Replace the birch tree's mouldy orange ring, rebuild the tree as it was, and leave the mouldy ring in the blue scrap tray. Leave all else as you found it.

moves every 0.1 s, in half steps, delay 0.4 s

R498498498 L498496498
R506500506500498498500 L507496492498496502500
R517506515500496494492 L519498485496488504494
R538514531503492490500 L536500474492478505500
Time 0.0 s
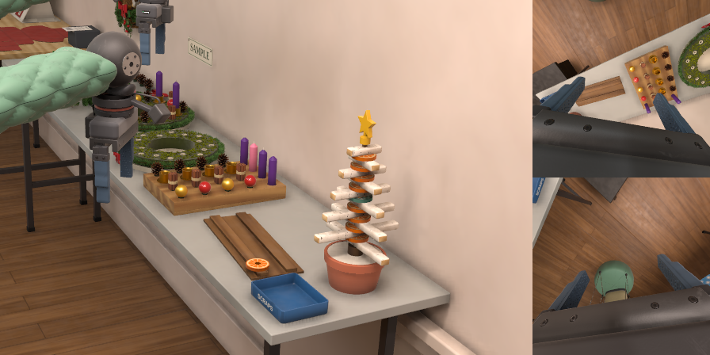C521 R443639593500600500484500401110e355599503 L439622755500600500516500599110e372586861

R561522550503488484493 L552500465490470507496
R572528561503486480500 L559500460488466507500
R576528565503484480494 L559500458488466507495e552492465
R576526565503484478500 L557498460487466509500e550492465
R578528567503484478493 L559496460487466509496e550492463
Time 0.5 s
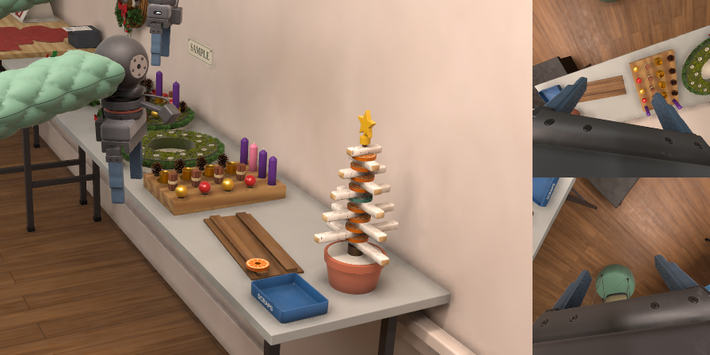C521 R451642600507600501490502401095e362601507 L447622750496600494500506600100e379586857

R578528565503484478500 L559496458486466507500e548496463
R576526565503484478494 L559496458488466507496e548500463
R576528565506484476500 L559498460488466507500e549502461
R578528567506484476494 L559500458487466509496e547500461
R578526565503486478500 L559498458487466509500
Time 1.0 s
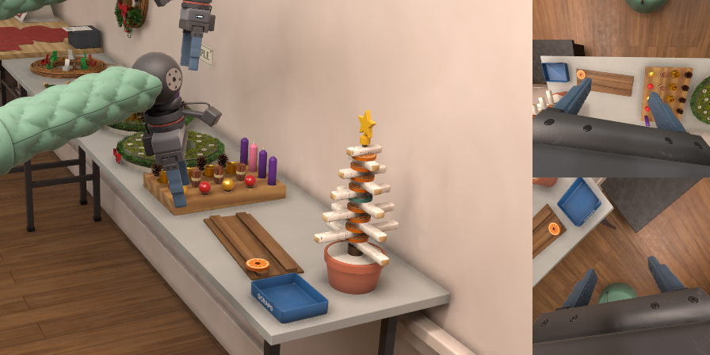C521 R471650617523597506504505400082e375605516 L462623740491598481471515594091e388584850

R578526565503486478493 L561496460486464507496
R578526567503484478500 L561498458486464507500
R576524567503484478494 L561498458488466507496
R576526565505484478500 L561496458488466507500e543502457
R576526565506484476494e542532565 L561496460488466507496e541502457
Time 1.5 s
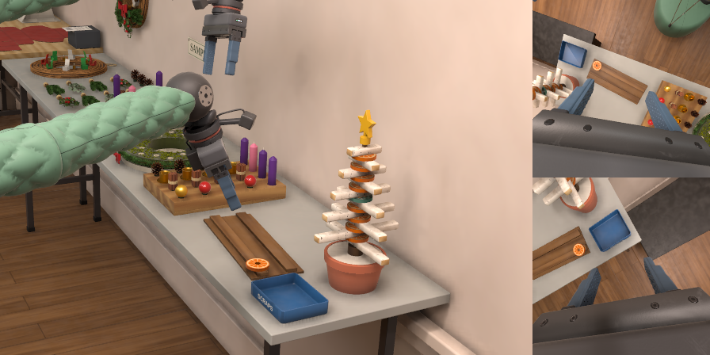C521 R495659637541590515521506402063e391614532 L482623728492593465437523575079e400583841

R576524565504484476500 L561496460488466507500e541506457
R574524567503484478495 L561498460488466507496e541506455
R566524558503486480500 L563500462487466509500
R557516550503488482500 L563498460485466509495
R542512537503492486500 L563496458486464507500
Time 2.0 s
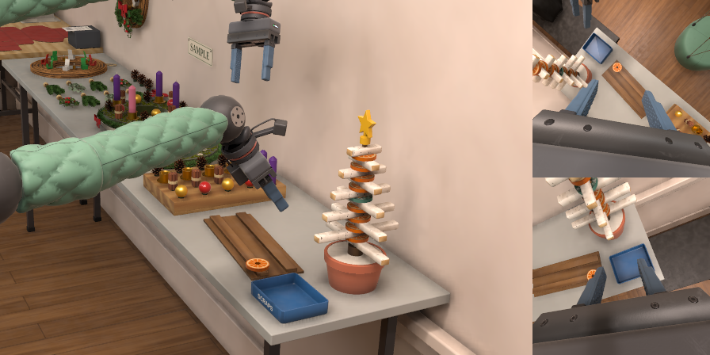C521 R517667656555580525537503407051e402621548 L500623717498588452415524547071e409584832

R525506522503496492500 L563494460488464507496
R511500511502498494500 L563496458488466507500
L563496460488466507496e540506444
L563496460488464507500e538504444
L563496462488464507496e538508442
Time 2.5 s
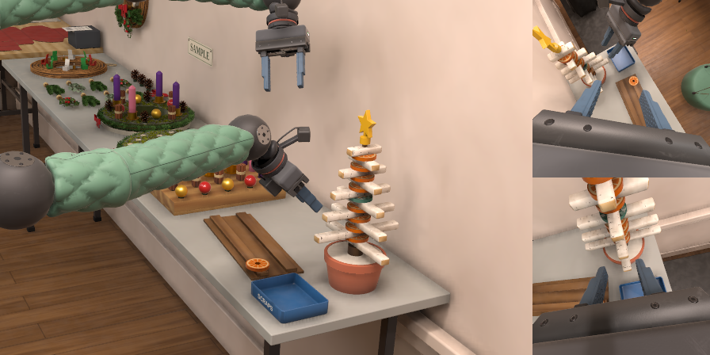C521 R531673668562572532546500411046e407626559 L516624708507582443404520518058e415585824

L563498462487466509500e538512438
L565496462487466509496e538508434
L564496464488466507500
L558496466488468505500
L546496471490472505500
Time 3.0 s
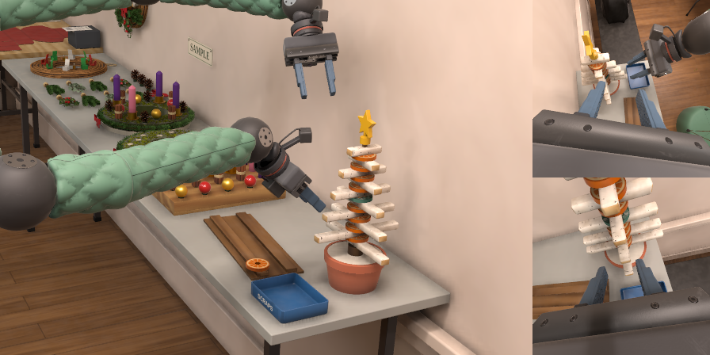C521 R532673669563570533546500411046e408627560 L536624697520575438402510480050e424585810

L531496480494480504500
L515496489498490502500
L504496496
hold
L496496498500500498500
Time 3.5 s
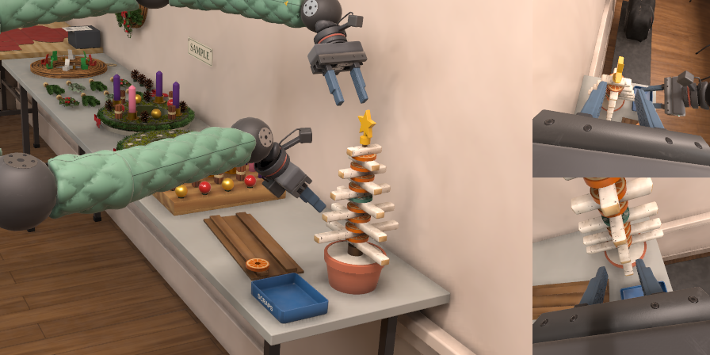C521 R532673669563570533546500411046e408627560 L550624689531571437410501456046e430584801

hold
hold
hold
hold
R496494498 L494492498
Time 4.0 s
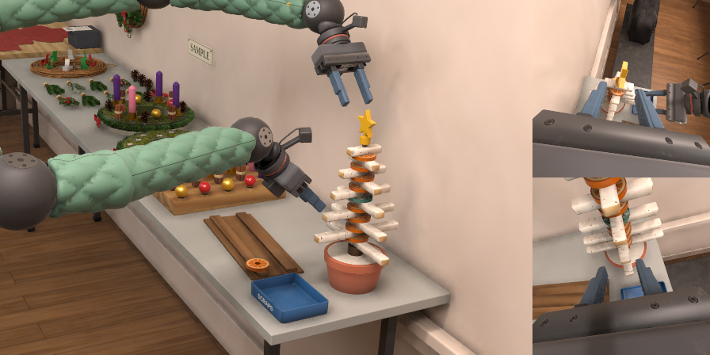C521 R532673669563570533546500411046e408627560 L552624688533571438412500453046e430584799

L492492495
R496494498
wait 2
R510496503500500500497 L503504490500500500495
R523496510500500500493 L507512480500500500486
R541498517 L514524469
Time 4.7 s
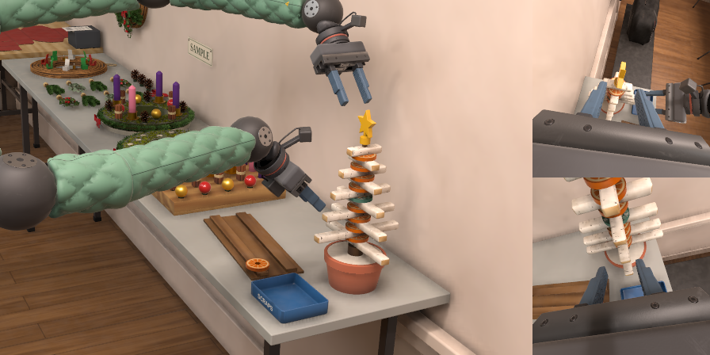C521 R532672669563570533546500411046e408627560 L551624688533571438412500453046e430583799

R553500519500500500496 L519534461500500500481
R549498519 L516532463
R537496516500500500497 L510522471500500500496
R523494512 L503514478
R512494507 L501508486
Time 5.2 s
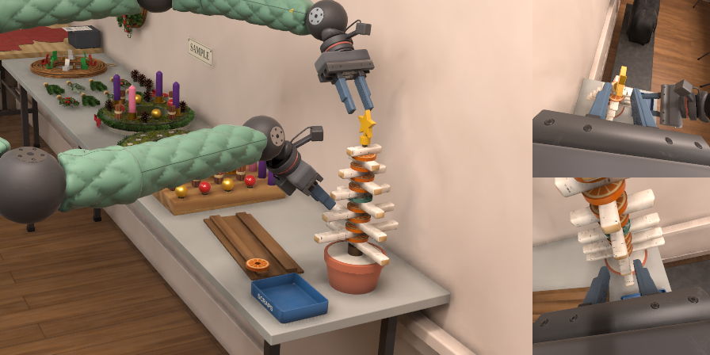C521 R541673672563571533546500411035e412626569 L555630682533571437411500454026e434587793

R504494502
L498496496
hold
R496498500500500500468 L496496498500500500478
hold
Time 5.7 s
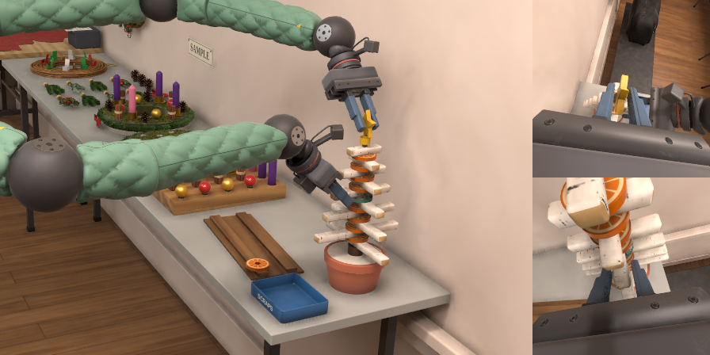C521 R548672675562571533547500411032e415625576 L557634677533571437411500454022e436589788

hold
hold
hold
hold
L498480498
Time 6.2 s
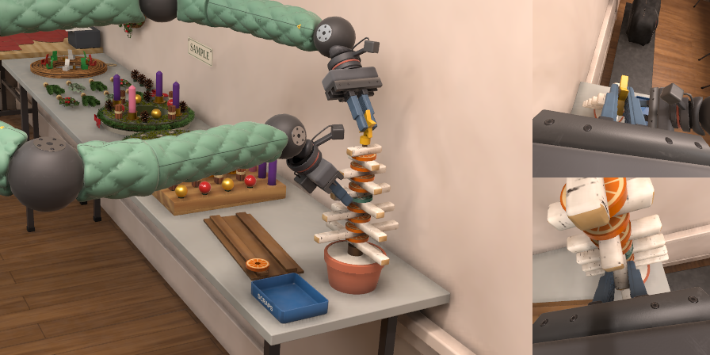C521 R548672675562571533546500411020e415625576 L557634677532571437411500454010e436589788

R498498498 L498466498
L496460498
L496470498
R496498500 L496482498
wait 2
L499494516
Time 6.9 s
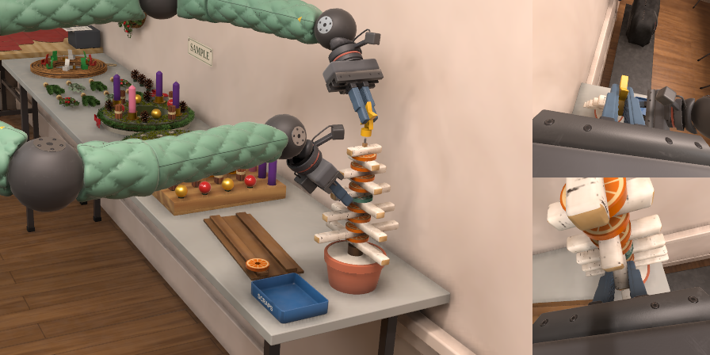C521 R548673675563571533547500412020e415625576 L557629677533571437411500454009e436587787

L500492534
L503508552e500520504
L504530562
L506556565
L504576560
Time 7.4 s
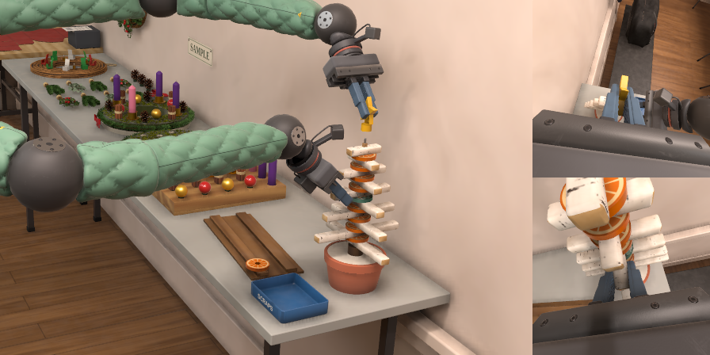C521 R548673675563570533546500411020e415625576 L558627680533571437411500454009e435587789

L503590546
L502598536
L500598526
L499600522
L499602518e510564473
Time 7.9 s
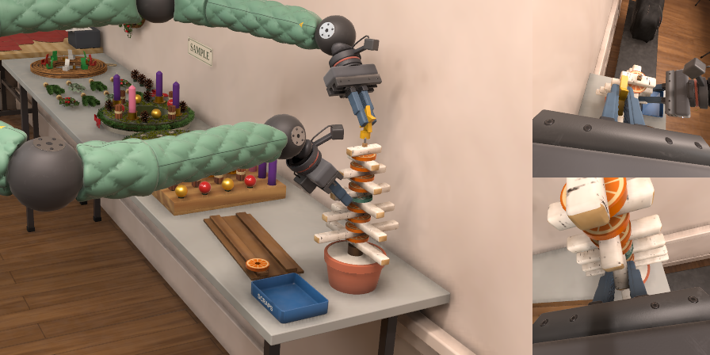C521 R548673675563571533546500411020e415625576 L560642696532571437411499454009e432596798

L499600518e506566472
L499600520e508574468
L499602520
L499602520
L499598520500498498500
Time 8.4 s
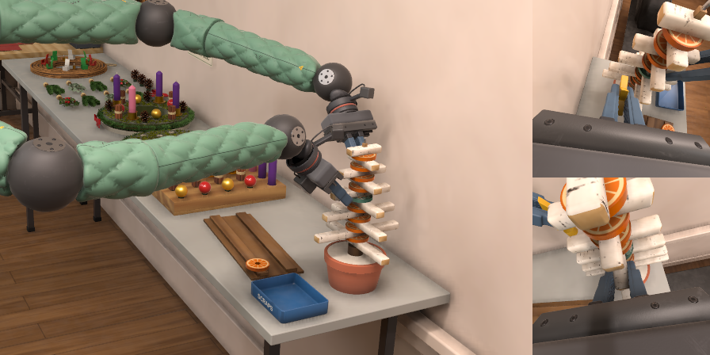C521 R548673675563571533546500411020e415625576 L560671703532571437411500454009e432611799

L499586518
L497572514
L497546510
L498524504
L498508502502500500500
